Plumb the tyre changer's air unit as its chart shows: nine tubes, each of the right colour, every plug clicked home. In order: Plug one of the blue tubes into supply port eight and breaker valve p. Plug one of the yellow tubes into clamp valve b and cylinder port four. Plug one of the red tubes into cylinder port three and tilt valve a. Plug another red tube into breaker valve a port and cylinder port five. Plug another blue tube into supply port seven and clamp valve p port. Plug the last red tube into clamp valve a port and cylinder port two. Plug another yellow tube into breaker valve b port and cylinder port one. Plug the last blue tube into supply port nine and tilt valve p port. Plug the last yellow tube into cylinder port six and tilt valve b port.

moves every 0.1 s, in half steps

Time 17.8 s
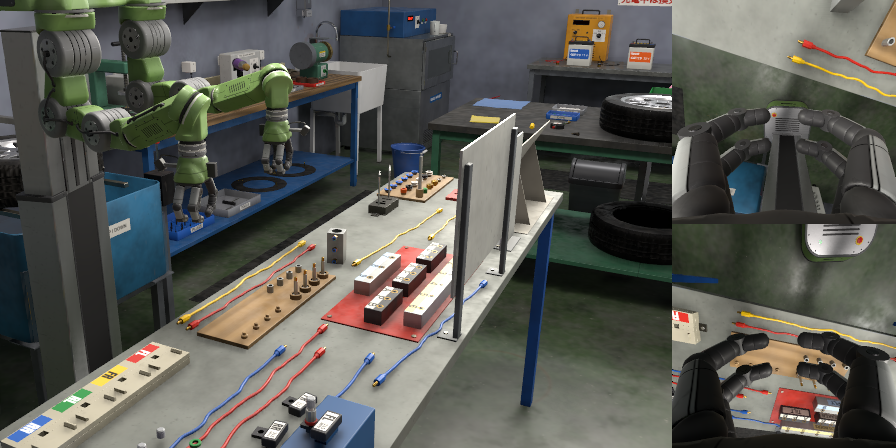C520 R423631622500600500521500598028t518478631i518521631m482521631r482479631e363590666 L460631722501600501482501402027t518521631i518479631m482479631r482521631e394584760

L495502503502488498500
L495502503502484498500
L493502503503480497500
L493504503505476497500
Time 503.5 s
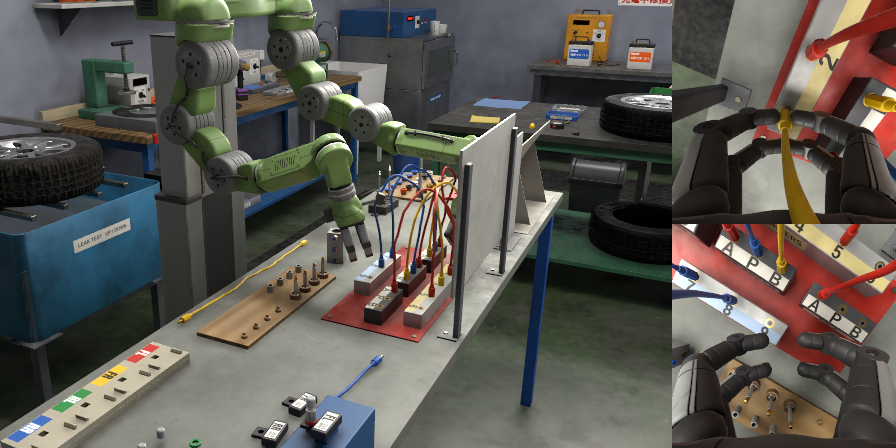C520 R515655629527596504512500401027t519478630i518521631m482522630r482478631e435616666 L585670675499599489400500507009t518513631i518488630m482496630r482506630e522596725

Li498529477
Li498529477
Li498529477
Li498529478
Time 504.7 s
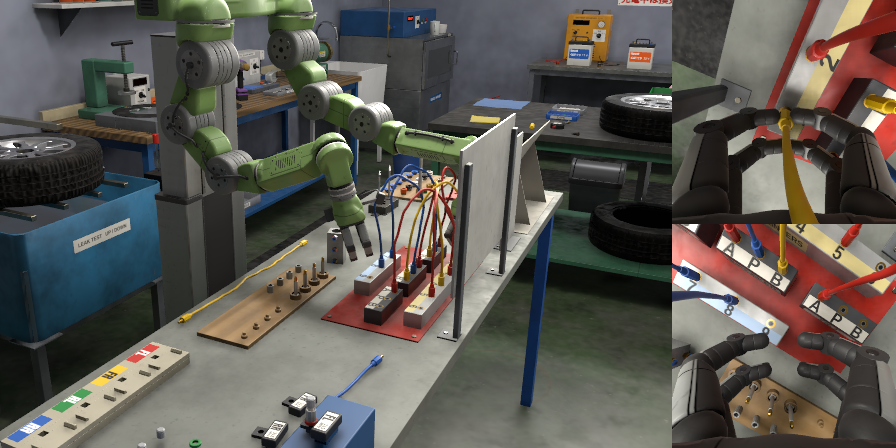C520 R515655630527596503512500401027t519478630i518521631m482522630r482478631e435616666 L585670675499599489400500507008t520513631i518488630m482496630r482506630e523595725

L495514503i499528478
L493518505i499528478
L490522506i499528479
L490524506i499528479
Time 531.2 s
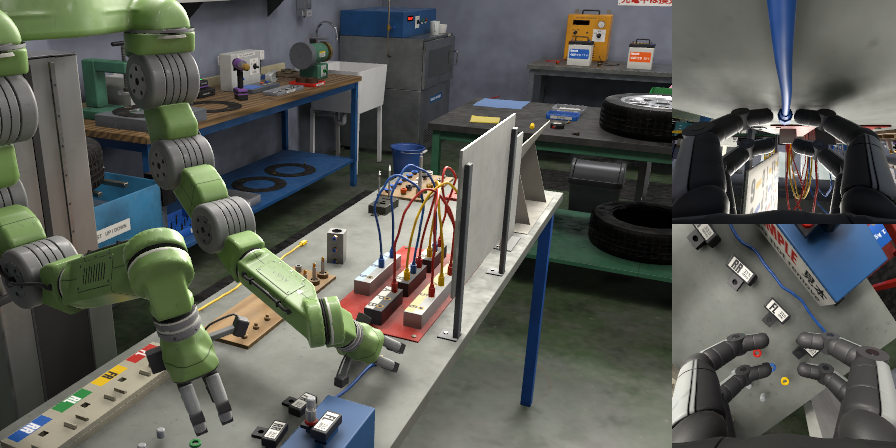C520 R457650464520598508539500408027t519478630i518521631m482522630r482478631e385612504 L524678556544562565417500556019t519517630i518482630m482483631r482517631e446615569

Li500505500m500505500r500495500
Lt500498500i500505500m500505500r500495500
Lt500497500i500505500m500505500r500495500
Lt500497500i500505500m500505500r500495500
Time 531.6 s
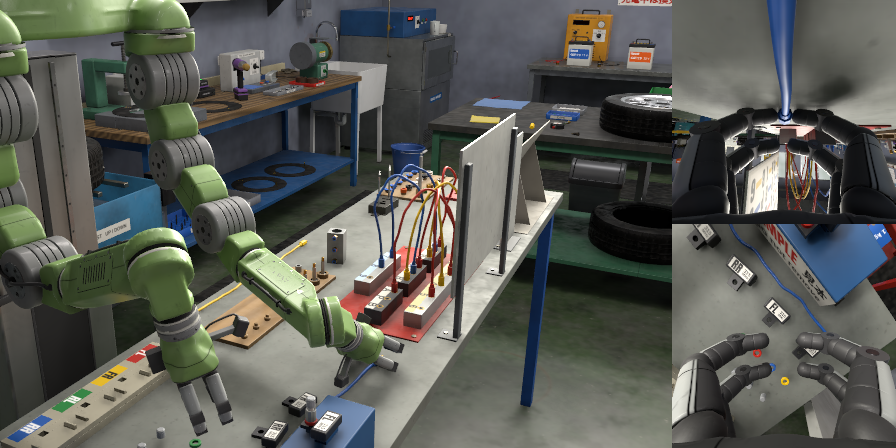C520 R457650464520598508539500408027t519478630i518521631m482522630r482478631e385612504 L524678556544562565417500556012t519515631i518486631m482489631r482511631e446615569

Lt500501500i500499500m500505500r500495500
Li500499500m500505500r500495500
Lt500500499i500501500m500503500r500497500
Lt500491496i500513493m500510493r500490493
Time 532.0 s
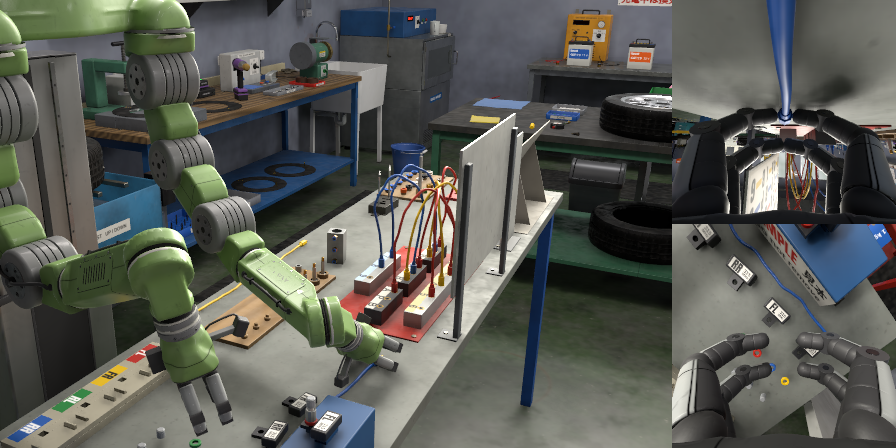C520 R457650464520598508539500408027t519478630i518521631m482522630r482478631e385612504 L524678556544562565417500556013t519515630i518486631m482493631r482507631e446615569

Lt500485492i500521487m500518486r500482486
Lt500490495i500516491m500513491r500487491
R500500510 L500488502t500490495
R505502524500500498500 L500466502
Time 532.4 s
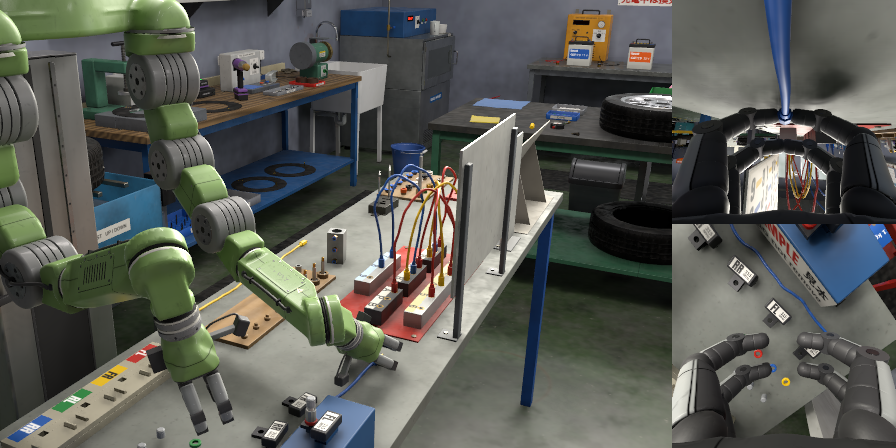C520 R457651465520598508539500408027t519478630i518521631m482522630r482478631e385612504 L524676556544562565417500556009t519513630i518488630m482494629r482506630e446615570

R509504541 L505438505502504498500
R514506558501500496500 L511412507505508495500t500489494i500517490m500514491r500486491
R517506569 L518398510508512494500t500488493i500520488m500516489r500484489
R519508572503500497500 L522394511510514494500t500486491i500523485m500519486r500481486
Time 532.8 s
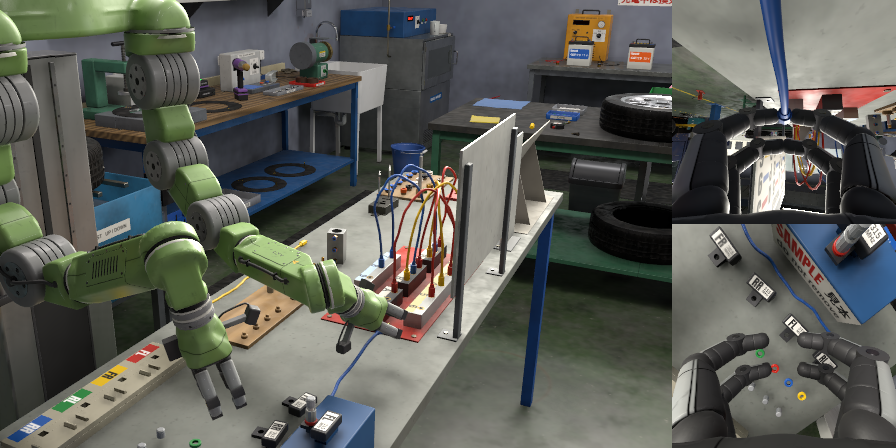C520 R461652478522597509539499408027t519478630i518521631m482522630r482478631e382613508 L527657557550558564421501561009t519513630i518488631m482494629r482506629e443615573

R519508570503498497500 L526396512510516492500t499484489i500525482m500521483r500479483
R519510570503498495500 L530398511510518490500t499482488i500527480m500524481r500476481
R521510570 L530398511510520490500t500480486i500529477m500526478r500474478
R521508570503500497500 L530398511510520490500i500530476m500525479r500475479
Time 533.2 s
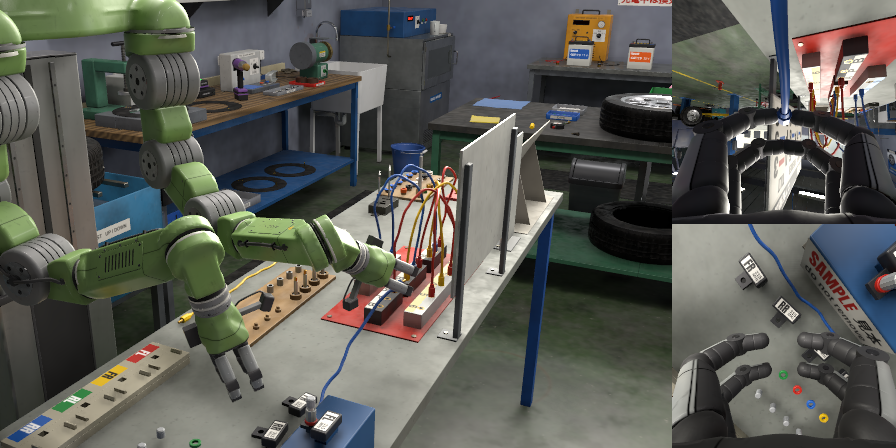C520 R465654491524596510540500408027t519478630i518521631m482522630r482478631e380614512 L533638559561552561429501570009t518512630i518487631m482495629r482505629e441614576

R524508569503498495500 L528398510511520488500t501482487i500528478m500523481r500477481
R524508567502498492500 L528398510511520488500t499484488i500526481m500521484r500479484
R526506567502496492500 L528398510508520490500
R528508568503496495500 L528396510507520489500
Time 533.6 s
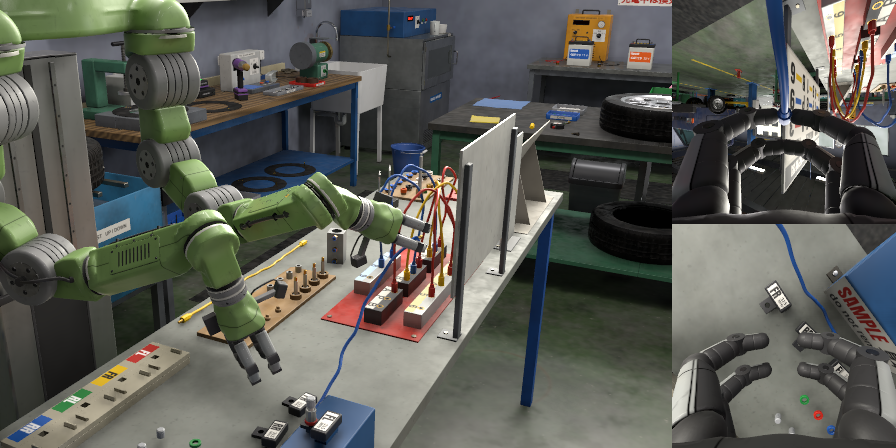C520 R471656507528595512542499409027t519478630i518521631m482522630r482478631e380615515 L540613561574542553442500581009t518512631i518487631m482495629r482505629e441612578

R528508566503496495500 L528396510507522489500t500486490i500524484m500518487r500481487
R531508564503496495500 L530396511507522489500t500489493i500519488m500514491r500486491
R531506564504496493500 L528398510507520489500t500490494i500518489m500513492r500487492
R533508565504496493500 L526398510504520491500
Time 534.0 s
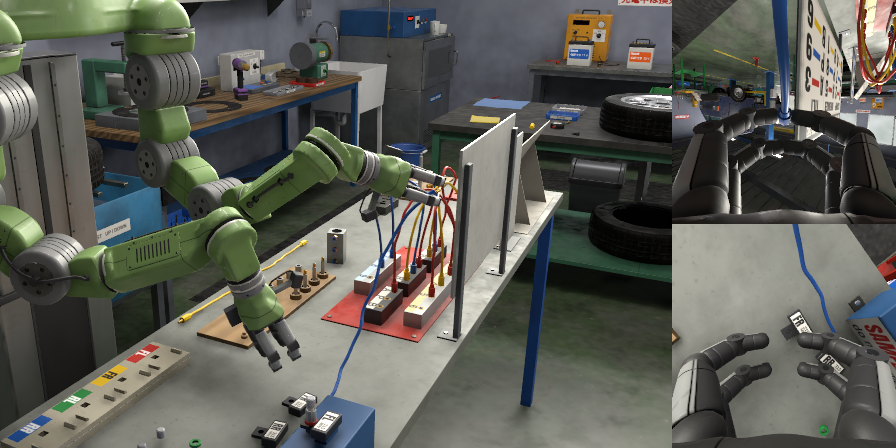C520 R478658521531594515544500410027t519478630i518521631m482522630r482478631e383616516 L547592563584534542455500589009t518513631i518488631m482495629r482505629e443608580

R532506560504494493500 L526400510504520491500t500491494i500516490m500511493r500488493
R531506556504494493500 L525406510504520491500
R527504551506496493500 L521414507502518492500r500488492
R525504544503496495500 L515422505502514492500
